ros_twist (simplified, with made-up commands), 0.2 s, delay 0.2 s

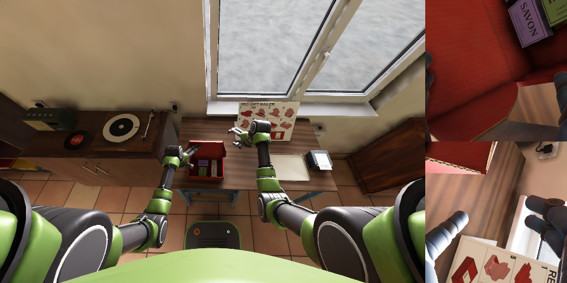R 615 -121 249, 51 57 -64, 56 34 75, 61, tips 0 -39 146, 12 39 147, -12 39 147. L 547 125 138, 55 -45 -71, -54 45 -71, 126, tips 0 73 146, 12 -74 147, -12 -76 146. Base. Head 0 58. Camera 100 0 1032, 53 0 -85, 0 -100 0

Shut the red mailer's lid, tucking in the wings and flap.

right_twist: {linear: {x: -0.004, y: -0.006, z: -0.010}, angular: {x: -0.04, y: 0.02, z: 0.00}}
right_gripper: {position: 0.052}
right_thumb: {thumb_x: 0.000, thumb_y: 0.000, thumb_z: 0.000}
right_index: {index_x: 0.000, index_y: 0.000, index_z: 0.000}
right_middle: {middle_x: 0.000, middle_y: 0.000, middle_z: 0.000}
left_twist: {linear: {x: -0.064, y: 0.090, z: 0.091}, angular: {x: -0.14, y: -0.12, z: 0.19}}
left_gripper: {position: 0.126}
left_thumb: {thumb_x: 0.000, thumb_y: -0.019, thumb_z: 0.007}
left_index: {index_x: 0.000, index_y: 0.000, index_z: 0.000}
left_middle: {middle_x: 0.000, middle_y: 0.000, middle_z: 0.000}
cmd_vel: {linear: {x: 0.000, y: 0.000}, angular: {z: 0.00}}
head: {pan: 0.00, tilt: 0.00}
